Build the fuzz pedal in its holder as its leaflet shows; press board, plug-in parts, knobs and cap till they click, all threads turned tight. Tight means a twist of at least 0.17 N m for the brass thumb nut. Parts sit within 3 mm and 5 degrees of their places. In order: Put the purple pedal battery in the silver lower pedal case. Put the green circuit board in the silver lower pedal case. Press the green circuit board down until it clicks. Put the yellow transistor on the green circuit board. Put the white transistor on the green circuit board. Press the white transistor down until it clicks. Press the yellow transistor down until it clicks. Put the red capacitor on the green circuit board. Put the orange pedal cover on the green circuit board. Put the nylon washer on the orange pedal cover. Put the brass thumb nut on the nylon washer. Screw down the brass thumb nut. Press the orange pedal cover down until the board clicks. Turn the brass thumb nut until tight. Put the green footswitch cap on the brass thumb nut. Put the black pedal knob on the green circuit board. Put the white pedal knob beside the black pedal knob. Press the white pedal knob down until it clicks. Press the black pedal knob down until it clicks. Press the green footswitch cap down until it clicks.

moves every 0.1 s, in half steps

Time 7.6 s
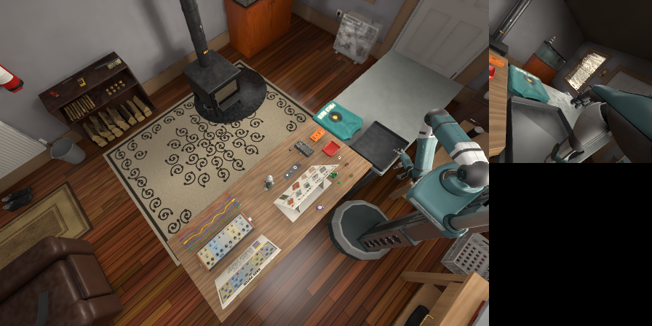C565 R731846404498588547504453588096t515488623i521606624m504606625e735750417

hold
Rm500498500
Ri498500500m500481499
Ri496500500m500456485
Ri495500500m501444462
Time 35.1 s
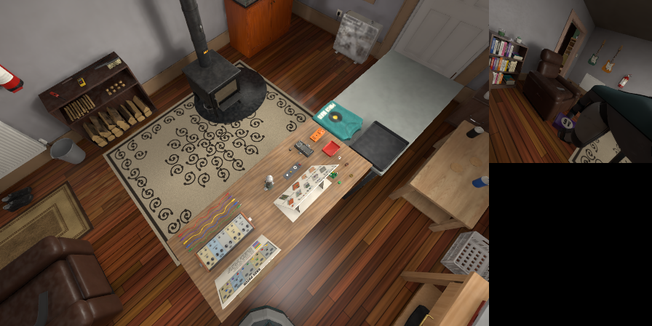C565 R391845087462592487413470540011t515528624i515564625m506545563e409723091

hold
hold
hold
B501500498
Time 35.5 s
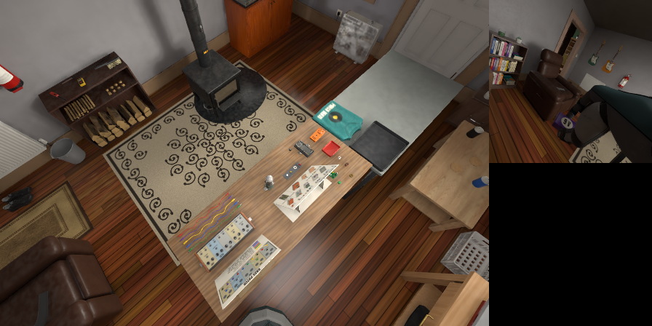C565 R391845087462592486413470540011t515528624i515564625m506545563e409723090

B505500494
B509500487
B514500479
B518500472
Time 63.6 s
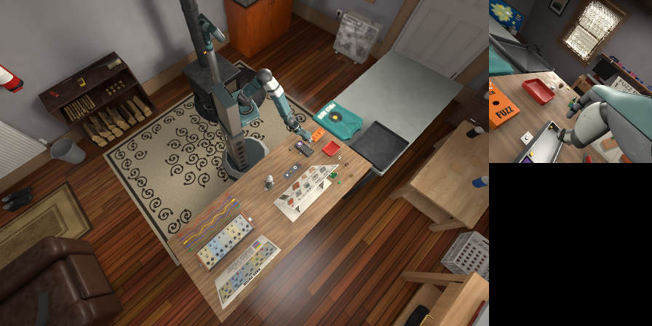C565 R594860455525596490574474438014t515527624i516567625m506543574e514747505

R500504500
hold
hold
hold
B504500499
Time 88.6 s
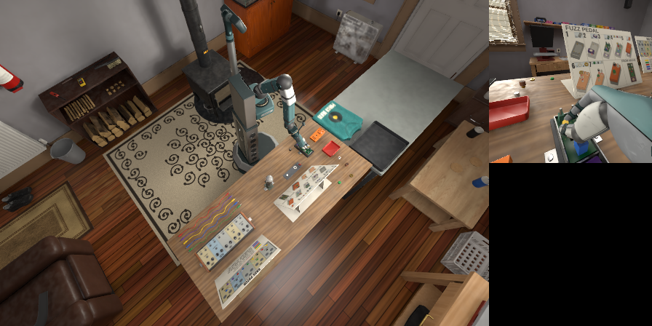C565 R597877452565576494500493400001t516535624i516557626m507545563e545758502

hold
R500502502
hold
R498504502
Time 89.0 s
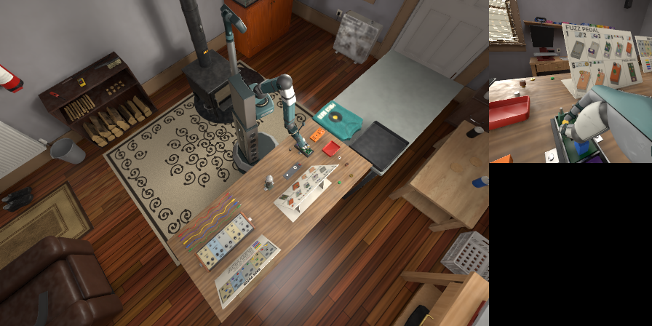C565 R597877452565576494500493400001t516535624i516557626m507545563e545758502

hold
hold
R502502498
hold
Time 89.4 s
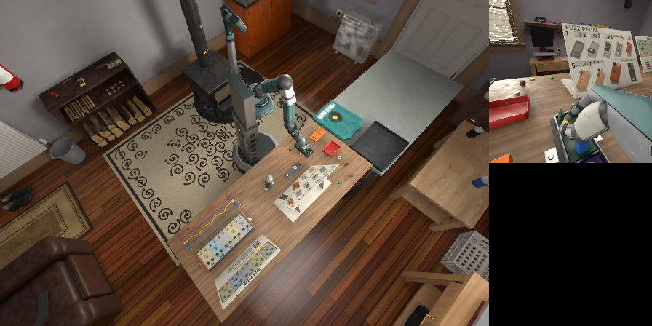C565 R597877452565576494500493400001t516535624i516557626m507545563e545758502

hold
R500504500
R500506502
R500506500
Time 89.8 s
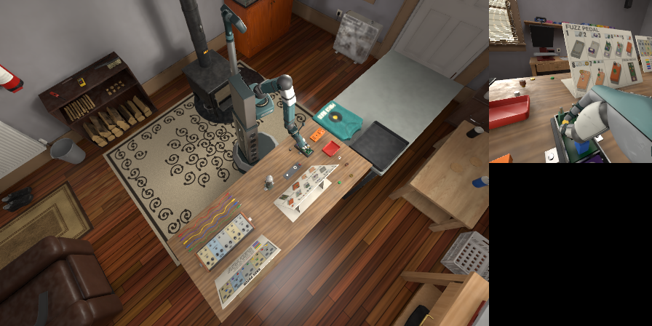C565 R597877452565576494500493400001t516536624i516557626m507545563e545758502

R500506500
hold
hold
R500498500
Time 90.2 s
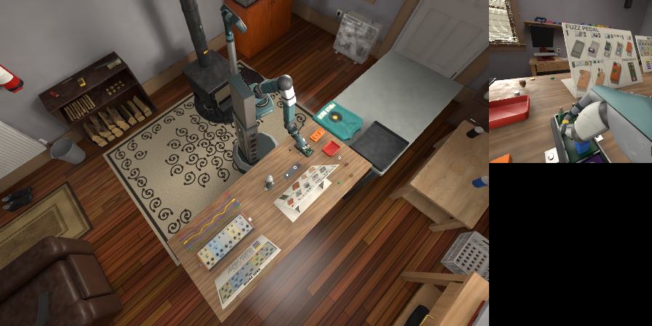C565 R597878452565576494500493400001t516536624i516557626m507545563e546758502

R498492500
hold
hold
R502502500
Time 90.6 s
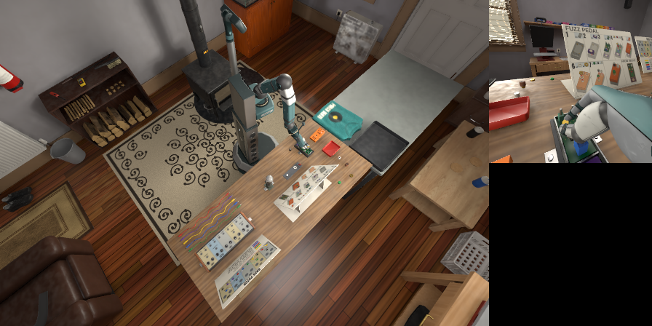C565 R597876452565576494500493400001t516536624i516557626m507545563e545757503

hold
R500502500
R500504500498500500500
hold
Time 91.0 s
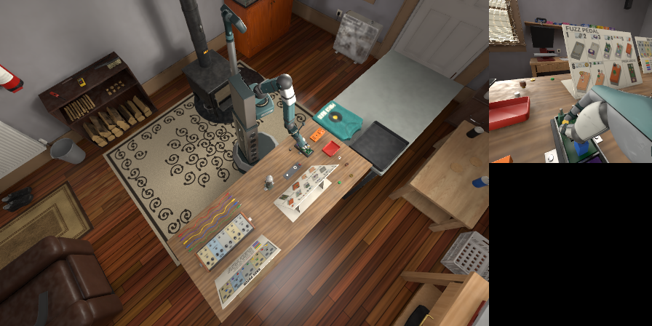C565 R597876452565576494500492400001t516536624i516557626m507545563e545758502

hold
hold
R500504500
R500506502
hold
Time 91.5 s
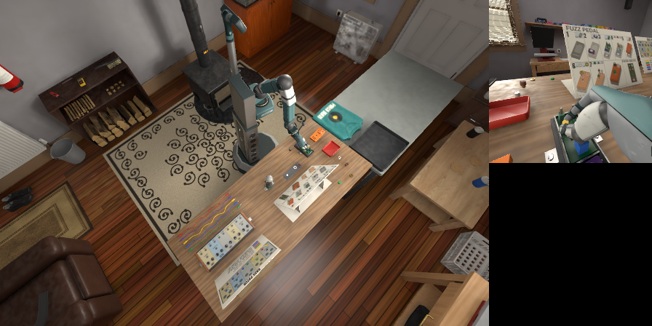C565 R597877452565576494500492400001t516536624i516557626m507545563e545758502

R500504502
hold
R498504498t499509498i501490497
R500502496
R504502498
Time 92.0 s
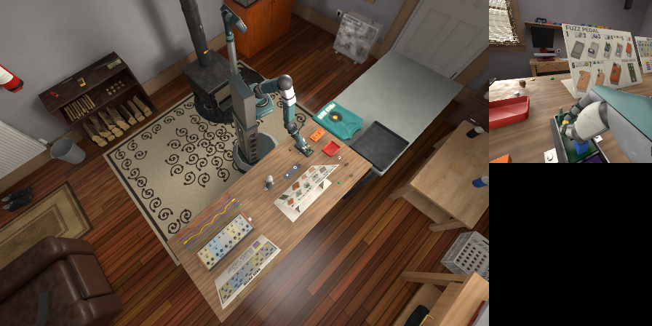C565 R597877452565576494500492400001t515535625i516557626m507545563e545758502

hold
R502504504500500500500
R498504504
R496504504
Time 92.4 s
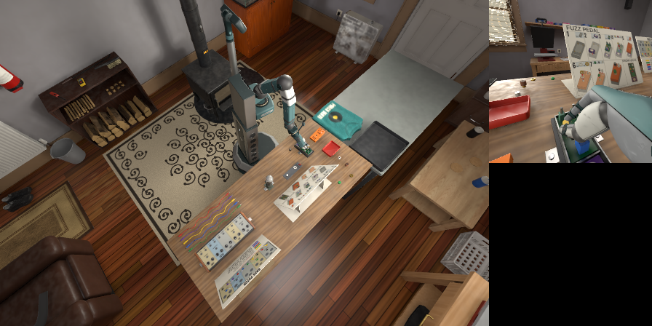C565 R597877452565576494500492400001t514536625i516557626m507545563e546758502

R498504500
R498504498
R500504496t502509497
R504504498
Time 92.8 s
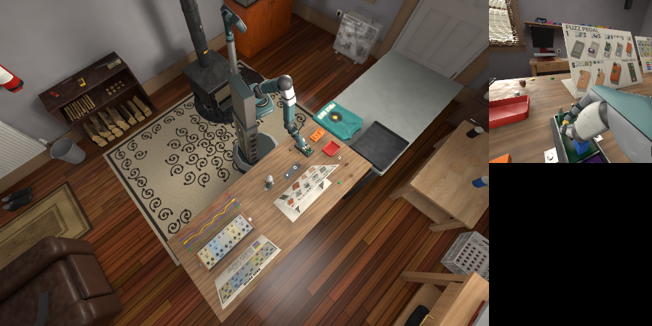C565 R597878452565576494500492400001t515535625i516557626m507545563e546759502

hold
R502502502
R500504502
R498506502
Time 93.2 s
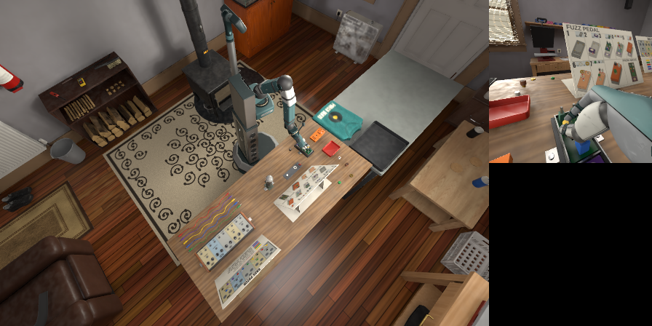C565 R597878452565576494500492400001t515536624i516557626m507545563e546759502

R498506500
hold
hold
Rt501507498i501493498
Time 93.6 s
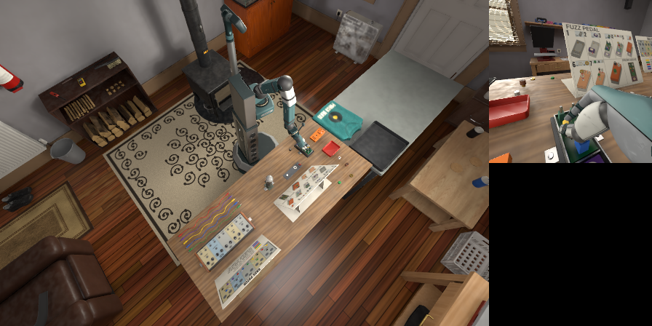C565 R597878452565576494500492400001t515536624i516557626m507545563e546759501

Rt500502499i500498499
Rt500499500i500501500
Rt500497500i500503500
Rt500495500i499505500
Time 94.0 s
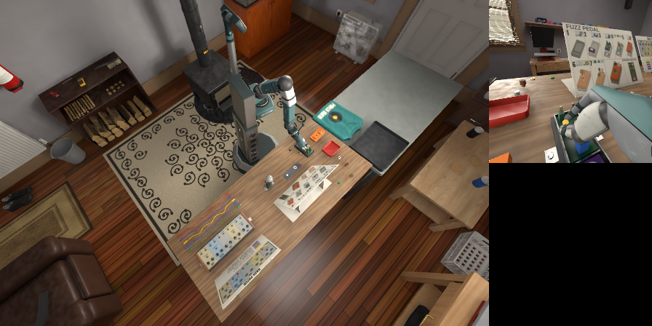C565 R597878452565576494500492400004t515533624i516560626m507545563e546759501

hold
Rt500498500m500500501
Rt500498500
Ri500501500
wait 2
Rt500498501
hold
R500500500t500496501i500502500m500500502
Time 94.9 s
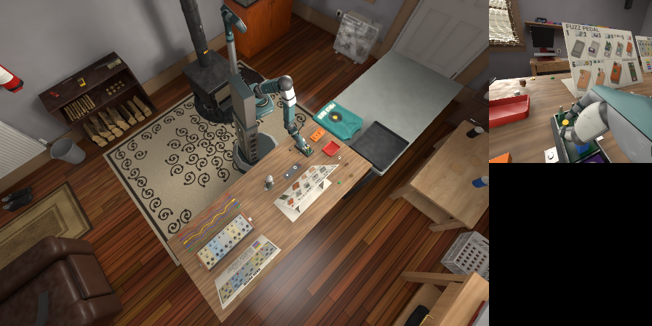C565 R597878452565576494500492400008t515531624i515564626m507545563e546759501

R500488500i500501499m500501504
R500474500t500496500i500500499m500499506
R500462500t500499500m500499504
R500456500t500502500m500497505
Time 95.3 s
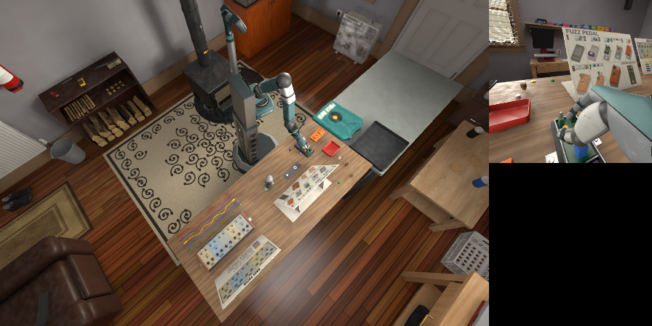C565 R597873452565576494500492400012t515527625i515565625m507544569e543755505

R500446500t500502500m500499504
R500438502
R500438502m499500502
R500446500m499501502
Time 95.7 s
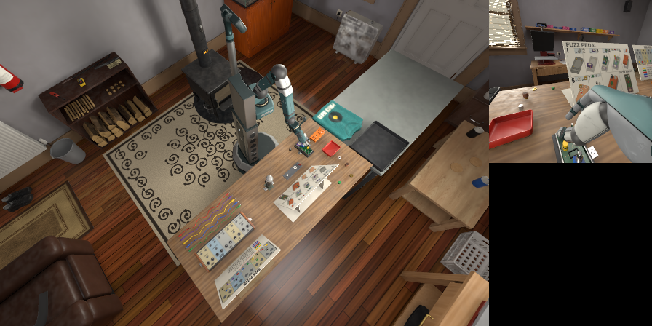C565 R597860452565576494500492400010t515529625i515564625m507543573e536747514

R502468500
hold
hold
hold
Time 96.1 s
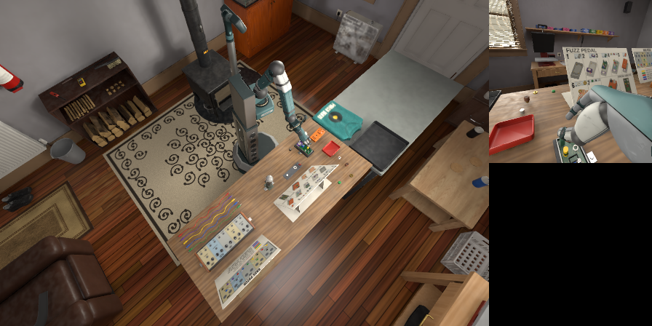C565 R597855452565576494500492400010t515529625i515564625m506544574e533745517

B499500500
B491500500
B476500500
B461500501
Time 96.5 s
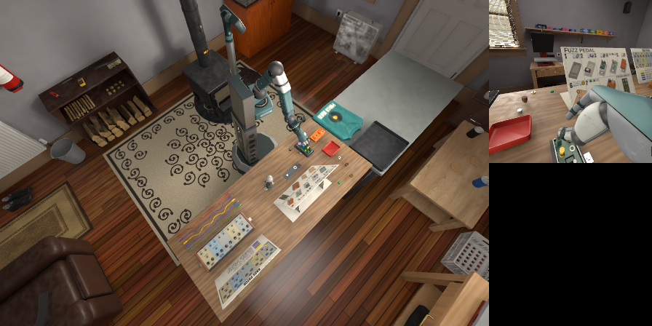C565 R594856450565576494500492400010t515529625i515564625m506544574e529745515

B451500501
B448500501
B452500501
R500502500 B463500501
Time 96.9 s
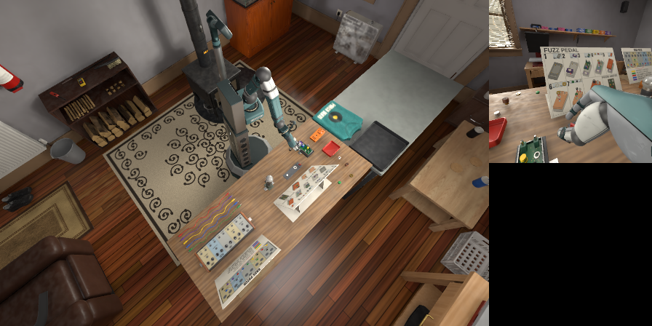C565 R574855439565576494500492400010t515529625i515564625m506544574e510745505

B478500500
hold
hold
hold
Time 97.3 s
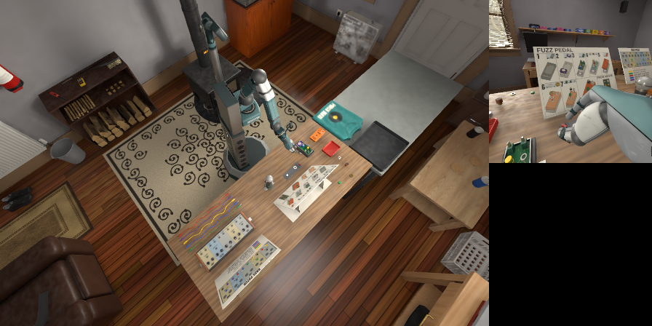C565 R570855437565576494500492400010t515529625i515564625m506544574e505745503

hold
R494504480498490520500 B500500500
R491508463493480541500
R486510451490474547500
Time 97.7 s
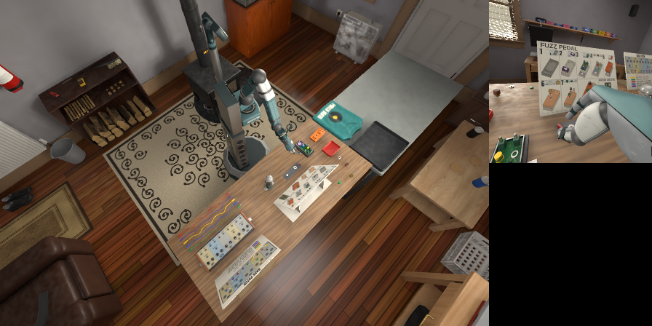C565 R568856433554584496509490401010t515529625i515564625m506544574e505745502

R481512445486472543500
R479518446477470538500
R477524446471470535500
R477528446471470535500
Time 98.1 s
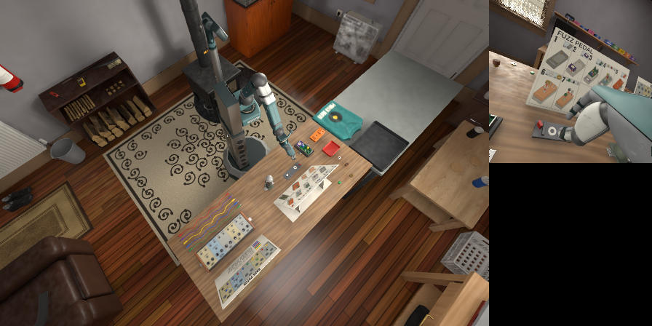C565 R563860422527596490534481408010t515529625i515564625m506544574e506748496

R477530444473470536500
R479532444479470540500
R479532444483468542500
R479536446488468543500
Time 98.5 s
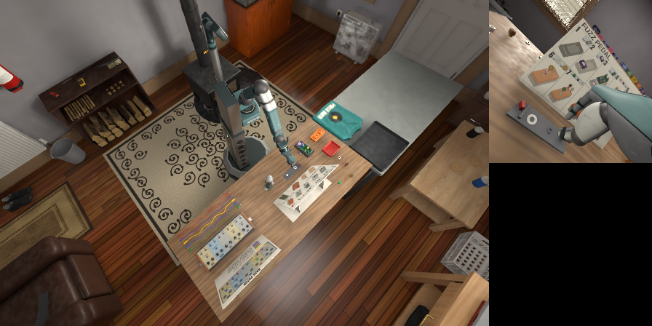C565 R558867409503598478560481423010t515529625i515564625m506544574e508753488

R479538448492468543500
R480538452495468539500
R482534459495472533500
R490520475496484518500
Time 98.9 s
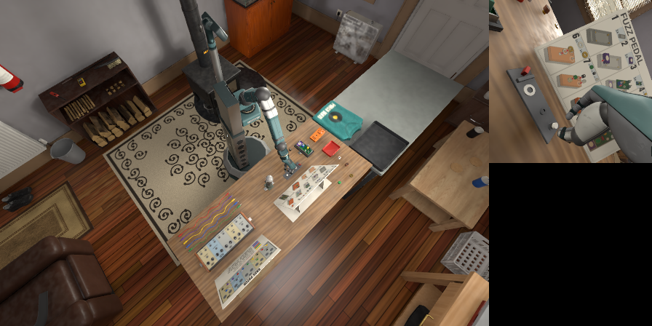C565 R553874398480594471580498440010t515529625i515564625m506544574e510760480

R495508492499494506500
R498502500
hold
R500504500
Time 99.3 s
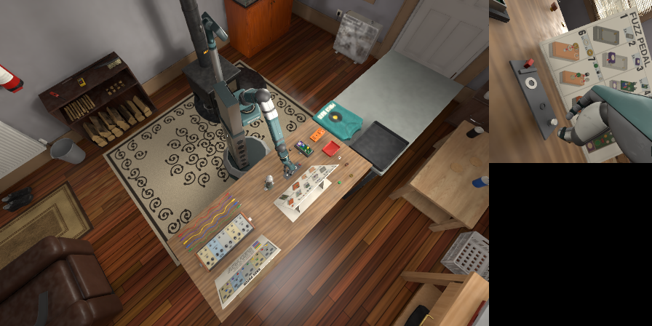C565 R553875397479593470581500442010t515529625i515564625m506544574e510761479

R504516502494500497500
R506530503487500493500
R504530504490500495500
R502524502
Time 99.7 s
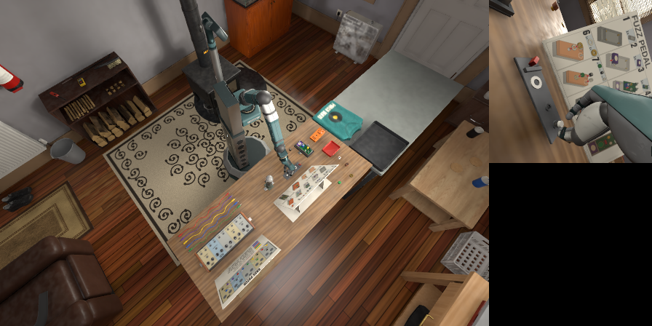C565 R554880397482592464581494442010t515529625i515564625m506544574e512763477

R500518500
R500516500500500500500
R500512500
hold
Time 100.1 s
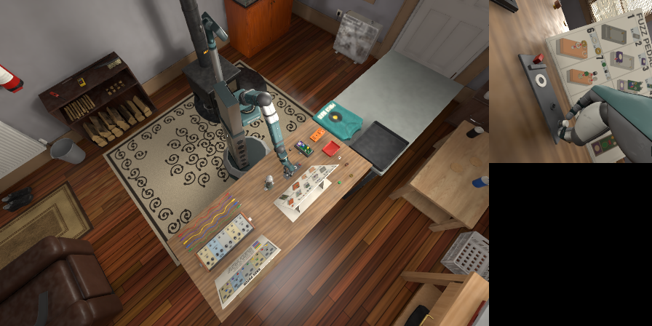C565 R554883397482592464581494442010t515529625i515564625m506544574e513765476

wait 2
Rt500506500i500495500
R502500498
Rt500506500
R500502500t500506500i501495500
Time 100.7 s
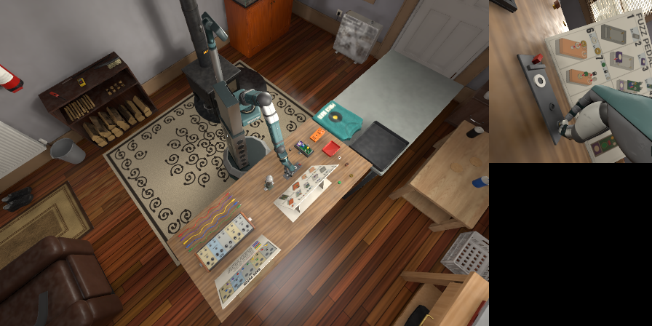C565 R554882397482592464581494442003t515534625i515560625m506544574e513765476

Rt500501500i501495500
Rt500503499i500497499
Rt501507497i501494497m500500498
Rt501510496i501494497m500500497
